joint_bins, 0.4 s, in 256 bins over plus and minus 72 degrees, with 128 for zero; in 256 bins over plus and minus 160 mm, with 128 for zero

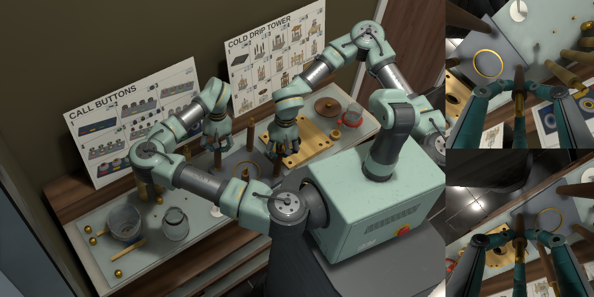R joints 106 6 -105 115 -105 85 -138, 356 40 168, 0 0 -100, 77 64 0, 19, tips 0 -17 146, 15 8 146, -15 9 146. L joints 89 45 -87 112 -127 113 125, 461 209 164, 0 0 -100, -9 100 0, 19, tips 0 17 146, 16 -9 146, -15 -8 146. Torso joints 330. Base. Camera -392 571 1345, 56 -25 -79, -41 -91 0

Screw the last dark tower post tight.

122 129 134 128 121 137 208 7 128 128 128 129 128 128 127 128 129 136 128 117 128 137 117 52 6 128 124 126 124 130 124 132 130 125 128 128 128 128
